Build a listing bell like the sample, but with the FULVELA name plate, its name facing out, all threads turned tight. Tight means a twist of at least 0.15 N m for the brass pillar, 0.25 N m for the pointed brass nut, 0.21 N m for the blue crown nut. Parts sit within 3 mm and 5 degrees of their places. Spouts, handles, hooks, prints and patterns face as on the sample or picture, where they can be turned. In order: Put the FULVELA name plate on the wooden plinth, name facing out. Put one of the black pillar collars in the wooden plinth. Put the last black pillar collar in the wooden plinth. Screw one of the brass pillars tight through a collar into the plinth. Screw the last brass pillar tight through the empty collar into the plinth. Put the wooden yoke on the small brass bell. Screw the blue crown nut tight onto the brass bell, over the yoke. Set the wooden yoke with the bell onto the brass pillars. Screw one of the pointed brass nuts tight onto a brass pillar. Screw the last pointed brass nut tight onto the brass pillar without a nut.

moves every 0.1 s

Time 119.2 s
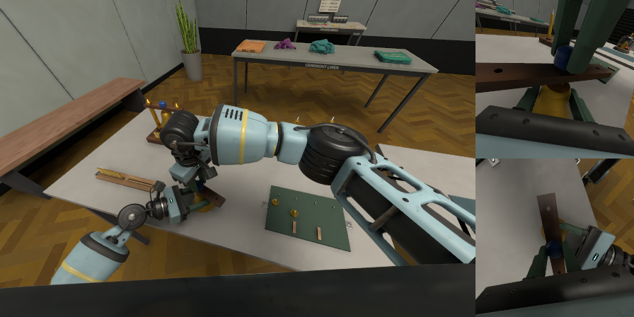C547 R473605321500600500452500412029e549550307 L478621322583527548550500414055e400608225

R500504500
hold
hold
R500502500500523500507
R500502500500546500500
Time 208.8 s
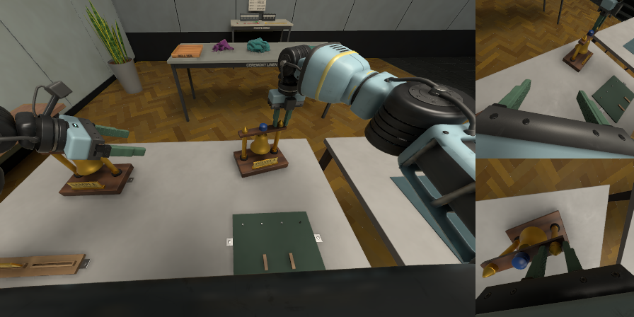C547 R544587380501600500596499528032e577532310 L436566330551565556574500433090e370568243

R500500500499445500500
R500500500499445500500
R500500500500445500500
R500500500500445500500
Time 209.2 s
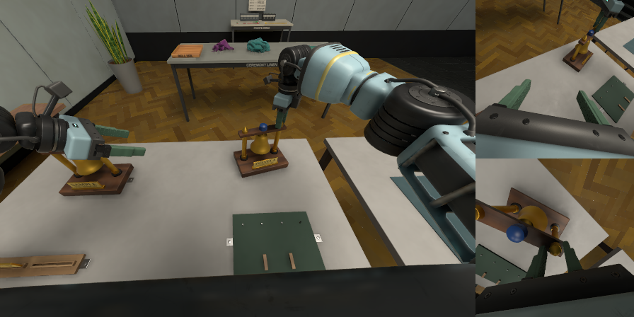C547 R544587380501600500544500590032e577533310 L436566330551565556574500433090e370568243

R500500500500445500500
R500501500499444500500
R500500500499444500500
R499500500500445500500
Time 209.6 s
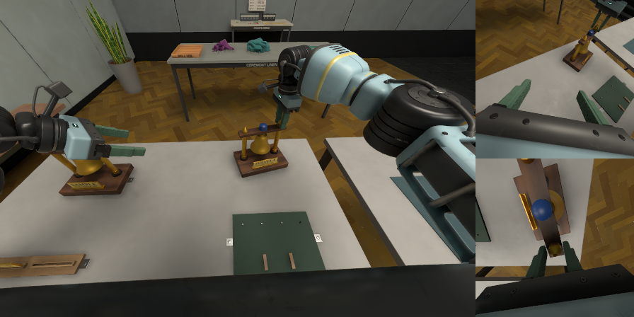C547 R544587380501600499463501593032e577533310 L436566330551565556574500433090e370568243

R500500500500445500500
R501500500500445500500
R500500500499445500500
R500500500499446500500
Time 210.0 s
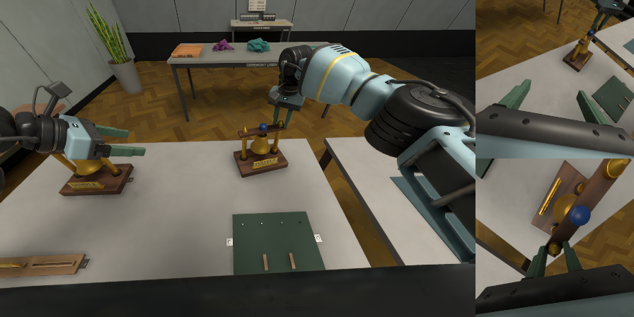C547 R544587380501600500406501535032e577533310 L436566330551565556574500433090e370568243

R499500500500448500500
R500500500500454500500
R501500500500472500500
R500500500
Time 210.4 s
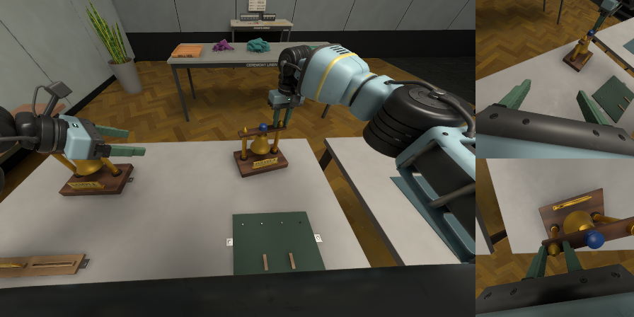C547 R544587380501600500404501473032e577534310 L436566330551565556574500433090e370568243

R500500500500499500500
hold
R500500500500504500488
R500500500500523500500
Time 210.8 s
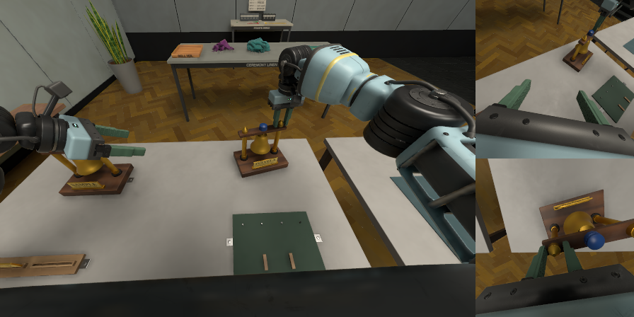C547 R544587380501600500403501474026e577534310 L436566330551565556574500433090e370568243

R500500500500544500500
R499500500500553500500
R499500500501555500500
R499500500501555500500
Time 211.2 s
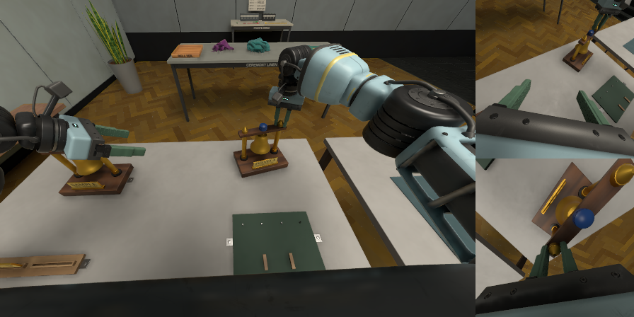C547 R544587380501600500411501545023e577534310 L436566330551565556574500433090e370568243

R500500500500555500500e499497500
R500500500500555500500
R500500499501555500500
R500500499501555500500
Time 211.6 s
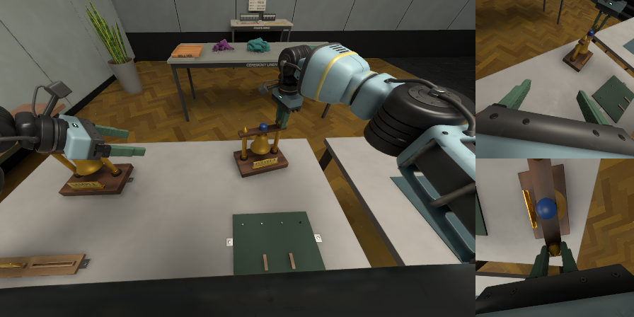C547 R544587380501600500473501596023e577533310 L436566329551565556574500433090e370567242

R500500499500555500500
R500500499500556500500
R500500499501556500500
R500500499501555500500
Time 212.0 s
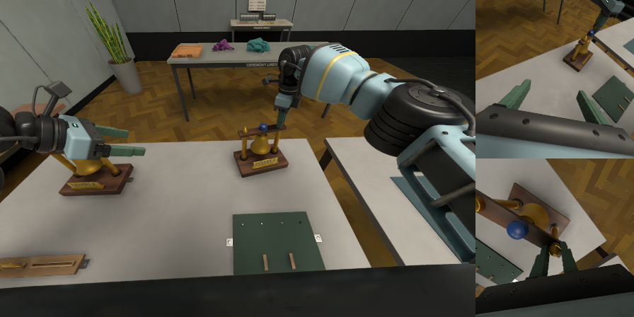C547 R544587380501600499553500585023e577533310 L436566329551565556574500433090e370567242

R500500499500555500500
R500500499500555500500
R500500499500555500500
R499500499500555500500
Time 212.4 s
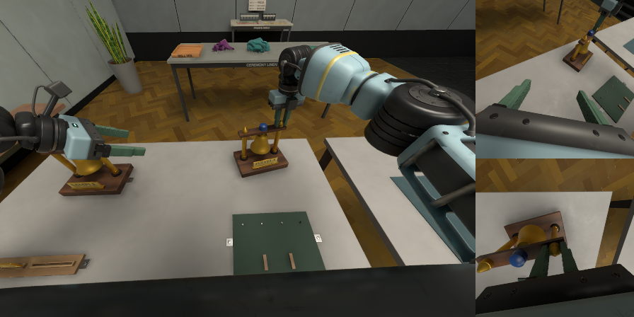C547 R544587380501600500598499518023e577533310 L436566329551565556574500433090e370567242

R499500499500555500500
R499500499500555500500
R499500499500555500500
R499500499500555500500e501495499
